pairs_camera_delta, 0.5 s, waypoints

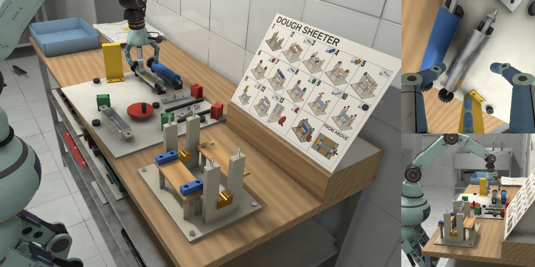R -220 -264 1392, 5 80 60, -83 37 -43, 93, tips 0 -55 147, 47 27 147, -47 27 147. Base. Camera 660, 2 -83 -56

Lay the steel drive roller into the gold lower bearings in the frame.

position x=-1 y=+43 z=+29 rotation rx=-0.1 ry=-0.5 rz=-0.3 grip=+1 thumb thumb_x=+0 thumb_y=+1 thumb_z=+0 index index_x=+0 index_y=+0 index_z=+0 middle middle_x=+0 middle_y=+0 middle_z=+0
